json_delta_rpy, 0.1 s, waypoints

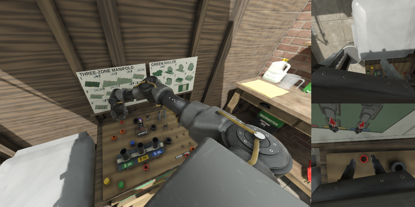R 724 -215 71, 37 -6 -93, -16 -99 0, 46. L 441 353 346, 0 0 -100, 80 -60 0, 110. Base. Camera 115 -56 693, 58 -51 -64, -66 -75 0

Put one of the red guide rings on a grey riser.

{"right": {"position": {"x": 2.4, "y": 0.9, "z": -23.5}, "rotation": {"roll": 0.3, "pitch": 0.3, "yaw": 1.1}}, "left": {"position": {"x": 0.0, "y": -0.1, "z": 0.1}}, "base": {"forward": 0.0, "left": 0.0, "turn_left": 0.1}}
